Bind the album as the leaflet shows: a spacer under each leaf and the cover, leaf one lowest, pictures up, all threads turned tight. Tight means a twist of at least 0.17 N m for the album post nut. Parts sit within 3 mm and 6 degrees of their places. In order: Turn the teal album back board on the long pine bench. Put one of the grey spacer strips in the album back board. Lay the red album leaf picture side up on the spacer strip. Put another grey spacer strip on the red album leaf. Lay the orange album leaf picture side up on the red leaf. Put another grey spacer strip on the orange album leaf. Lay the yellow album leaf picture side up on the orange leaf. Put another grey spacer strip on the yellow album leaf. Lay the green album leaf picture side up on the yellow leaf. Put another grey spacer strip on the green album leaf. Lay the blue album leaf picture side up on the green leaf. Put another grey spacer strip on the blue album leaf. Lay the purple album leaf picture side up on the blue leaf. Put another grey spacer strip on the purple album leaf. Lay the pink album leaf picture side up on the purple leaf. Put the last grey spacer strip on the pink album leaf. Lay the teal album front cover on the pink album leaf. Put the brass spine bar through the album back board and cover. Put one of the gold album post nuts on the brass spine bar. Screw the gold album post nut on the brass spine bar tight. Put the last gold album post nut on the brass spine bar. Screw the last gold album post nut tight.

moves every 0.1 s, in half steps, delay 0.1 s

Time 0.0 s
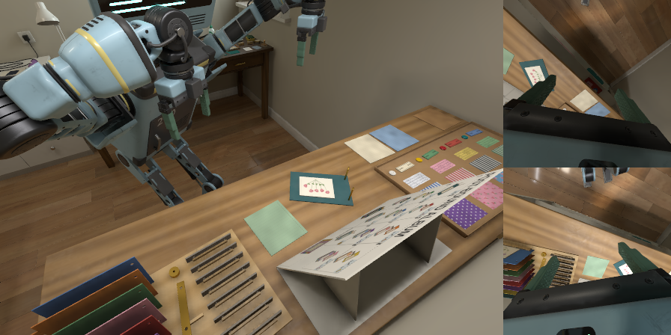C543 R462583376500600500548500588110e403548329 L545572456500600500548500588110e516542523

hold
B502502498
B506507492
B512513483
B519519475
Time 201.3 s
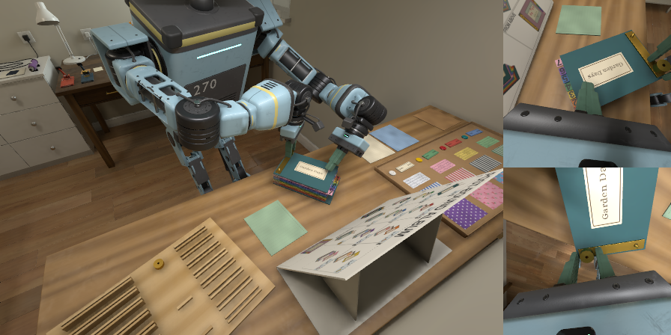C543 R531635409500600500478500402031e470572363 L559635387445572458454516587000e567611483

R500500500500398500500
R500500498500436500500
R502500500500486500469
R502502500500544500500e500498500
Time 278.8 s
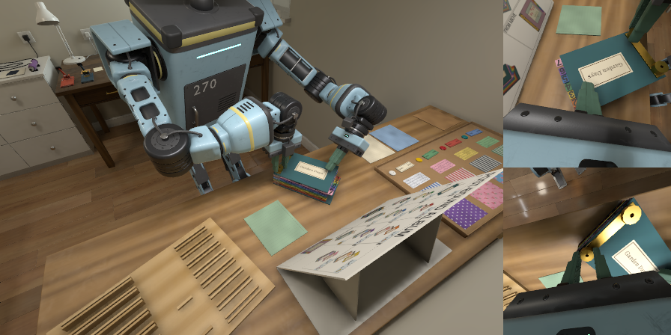C543 R520635390500600500588501547024e452585353 L559635387445572458454516587000e567611483

R502500501500544500500
R502500501500586498500
R502500501500606498500
R500500500500602498500e499516504
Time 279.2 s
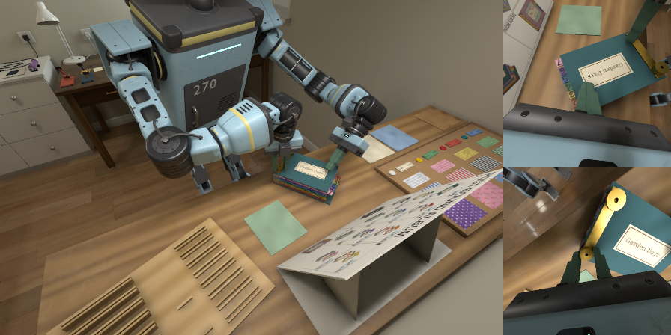C543 R520635389500600500600500495024e452588354 L559635387445572458454516587000e567611483

R502500501500562500500
R504500501500522500500
hold
hold
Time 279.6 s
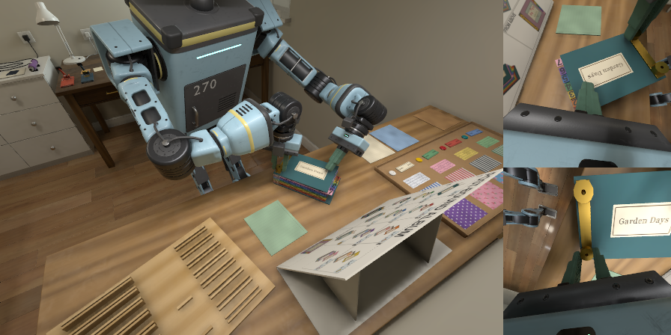C543 R520635390499600500594501467022e452589354 L559635387445572458454516587000e567611483

R500500500500500500500
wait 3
R502500500501450498510
R504500499502400500509
R502500500500384500500e504476493
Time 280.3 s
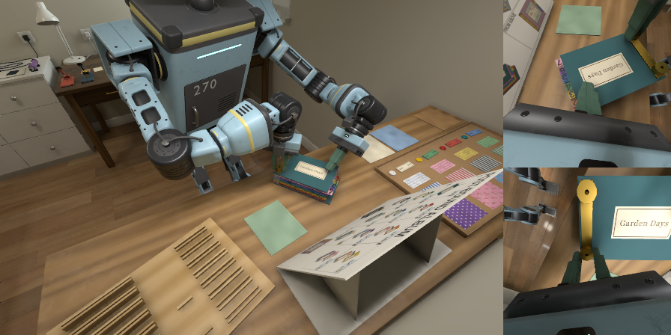C543 R520635390500600500600500493032e452588354 L559635387445572458454516587000e567611483

R500500502500384500500
R500500500500384502500
R500500500502384501500e501480496
R500500498502384501500
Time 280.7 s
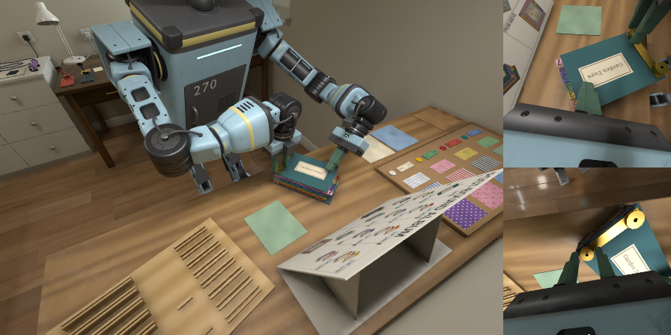C543 R521635390500600500569500573031e453583353 L559635387445572458454516587000e567611483

R500500498500392500500
R500502500500432500500
R502500500500476500469
hold
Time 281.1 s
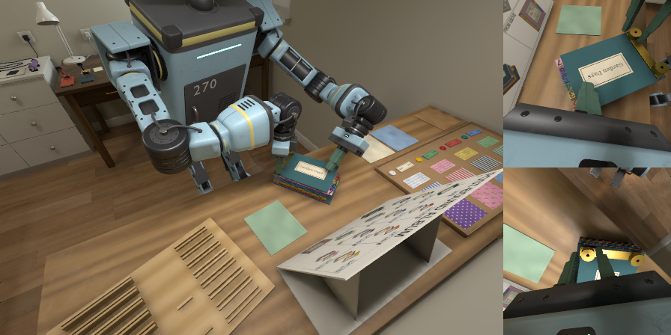C543 R521635390500600500512500599031e453581352 L559635387445572458454516587000e567611483

hold
R500500498
R500500498500506500500
R500500498500534500500e500498498
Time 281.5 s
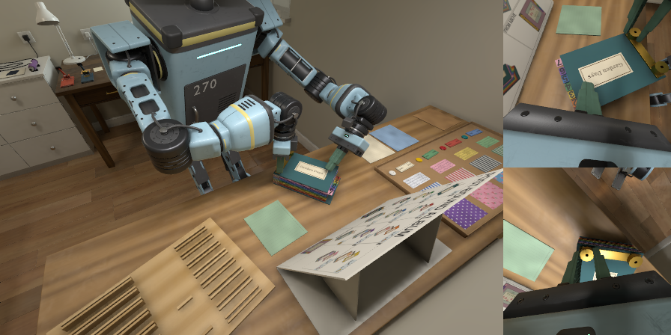C543 R521635390500600500513500599023e453581352 L559635387445572458454516587000e567611483

R500500498500564500500
R500500498500578500500
R502500500498580500500
R502500500498580500500
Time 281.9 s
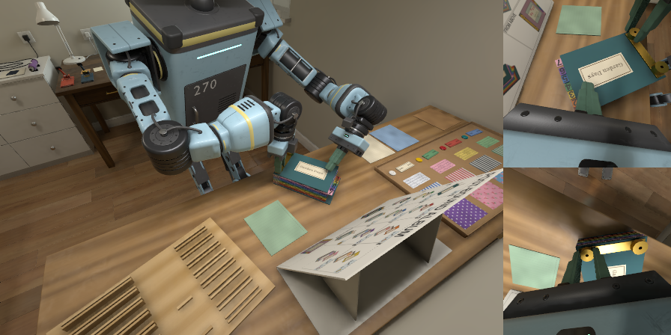C543 R520635390500600500556500583022e453583352 L559635387445572458454516587000e567611483

R502500500500576498500
R502500500500548498500
R502500500500518500500
hold
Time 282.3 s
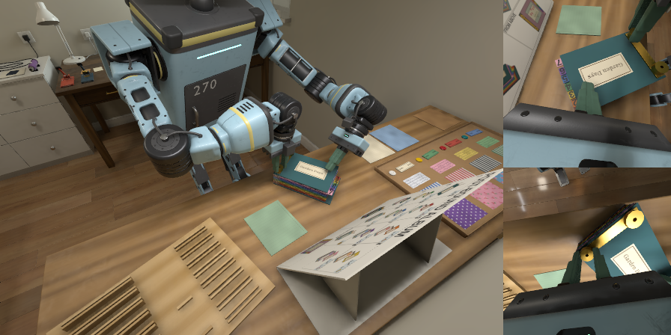C543 R520635390500600500585500553022e452585353 L559635387445572458454516587000e567611483

hold
R502500500500502500512
hold
R500500500500500500500
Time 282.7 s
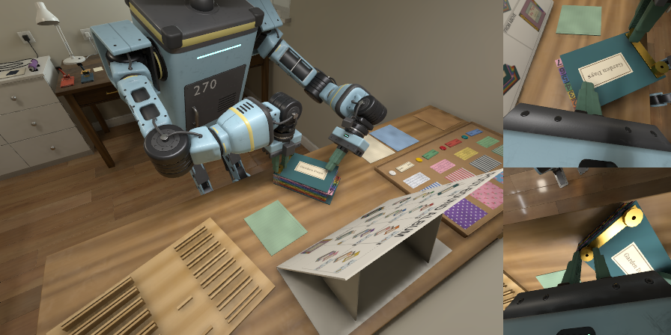C543 R521635390500600500586500551033e452585353 L559635387445572458454516587000e567611483

hold
R500494500 L500502500
R500484500 L500494500
R500460500e505474495 L500484502
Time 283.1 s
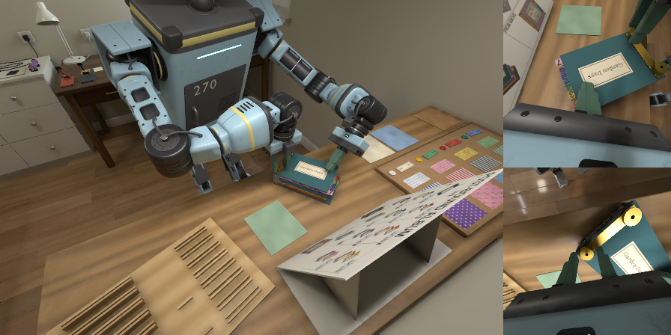C543 R521634390500600500586500551034e453584353 L559635387445572458454516588000e568611482

R500432500e507460494 L500470502
R500414502e509450494 L503454503500500500530
R500412502e508430492 L510438506
R500424500e507434494 L513428509
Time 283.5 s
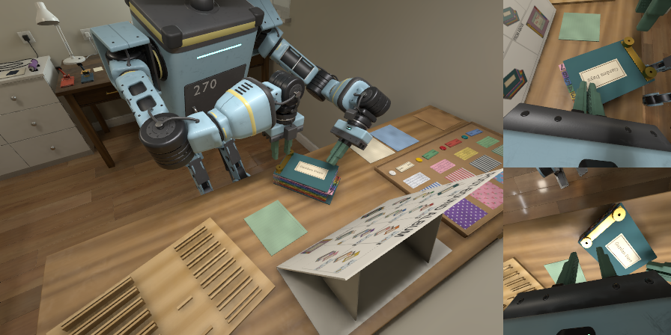C543 R521616390500600500586500552034e454573351 L560625388445573458454516588019e570607482

R500438500e503450497 L515420511
R498464500e501466498 L513430509
R500486500 L510446508
R500498500 L505466505
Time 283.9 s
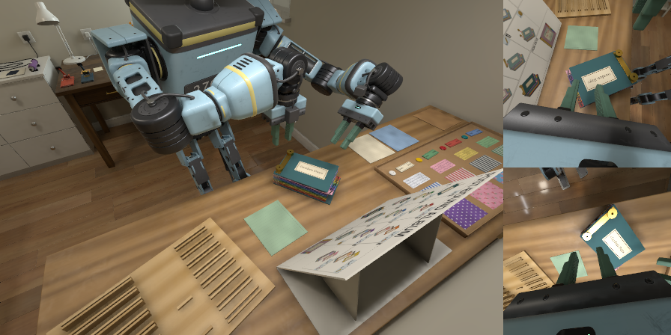C543 R521607390500600500586500551034e455565351 L562610390445573458454516588030e574601481

hold
hold
L500502500
hold
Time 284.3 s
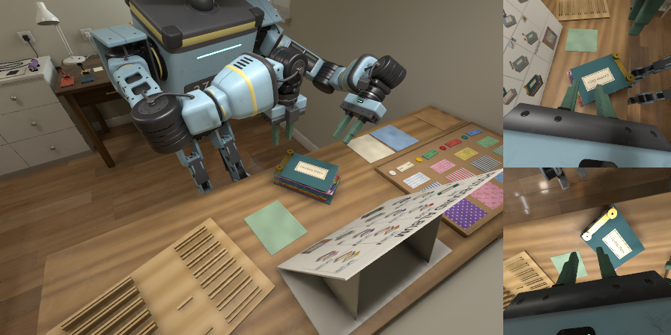C543 R521607390500600500586500551034e455565351 L563608390445573458454516588030e574600481

hold
hold
hold
hold
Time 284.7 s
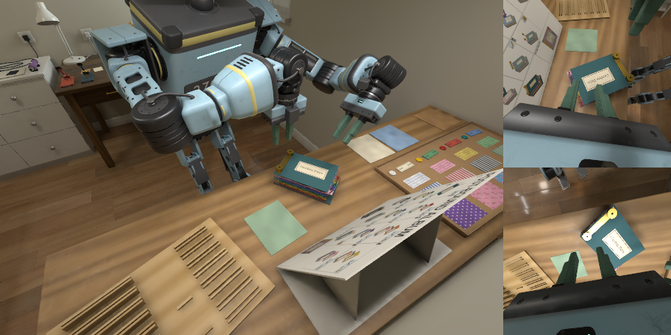C543 R521607390500600500586500551034e455565351 L563608390445573458454516588030e574600481

hold
hold
hold
hold
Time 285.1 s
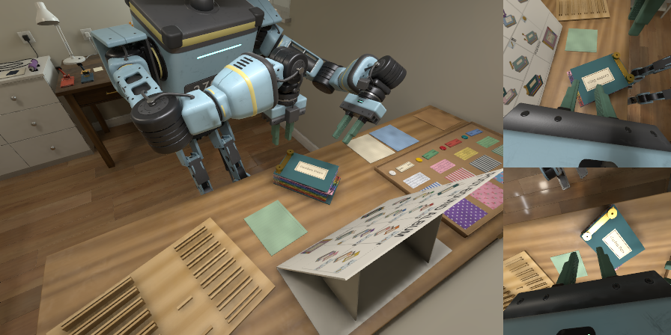C543 R521607390500600500586500551034e455565351 L563608390445573458454516588030e574600481

done
